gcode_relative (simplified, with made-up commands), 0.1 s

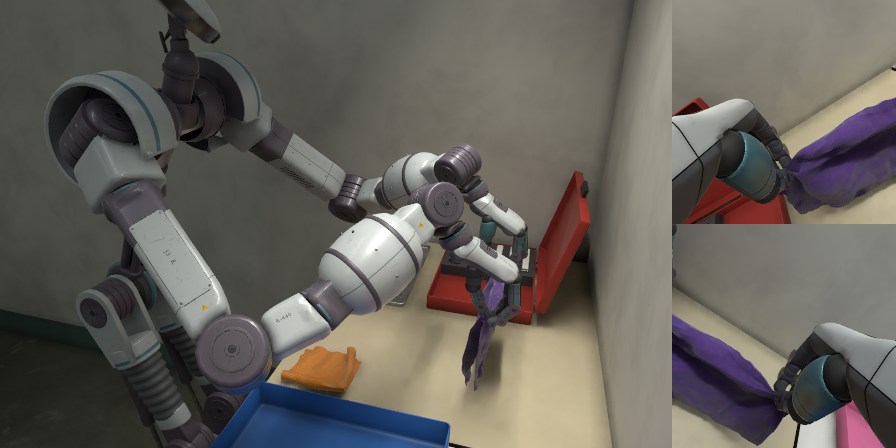R 762 -39 206, 0 0 -100, 100 1 0, 0, tips 22 54 151, 31 70 154, 6 67 153. L 764 195 204, 0 0 -100, -100 -1 0, 0, tips 22 -51 151, 29 -69 153, 6 -69 152. Base. Camera 805 -1062 802, -31 87 -38, 94 33 0

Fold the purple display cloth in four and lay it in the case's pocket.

T1 G91 G1 X-4.3 Y-0.2 Z-3.6
T2 G91 G1 X-4.3 Y-0.2 Z-3.3
